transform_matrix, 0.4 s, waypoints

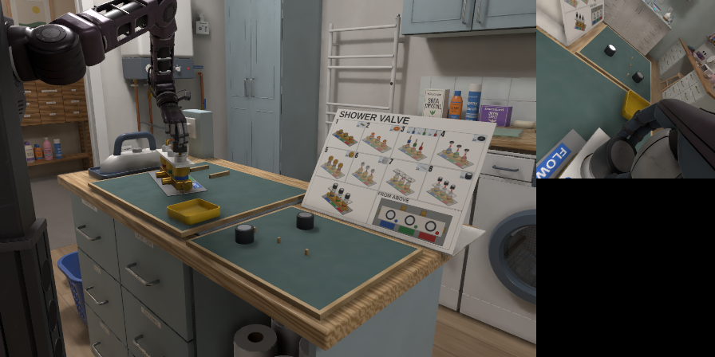R 362 -409 155, 0 -1 -100, -97 -25 0, 34, tips 12 15 104, 20 62 105, 5 61 105, -9 36 47, -18 35 43. Base. Camera -848 -341 372, 93 -26 -27, -27 -96 0
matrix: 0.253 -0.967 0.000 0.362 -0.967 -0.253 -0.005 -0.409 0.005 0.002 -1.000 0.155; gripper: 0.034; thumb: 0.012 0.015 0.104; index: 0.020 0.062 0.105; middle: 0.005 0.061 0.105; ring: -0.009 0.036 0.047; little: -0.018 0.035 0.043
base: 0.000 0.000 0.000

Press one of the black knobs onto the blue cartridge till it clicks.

matrix: 0.260 -0.966 -0.006 0.362 -0.966 -0.260 0.000 -0.410 -0.002 0.006 -1.000 0.142; gripper: 0.020; thumb: 0.015 0.040 0.097; index: 0.018 0.048 0.102; middle: 0.004 0.049 0.101; little: -0.018 0.035 0.042
base: -0.001 0.000 0.000
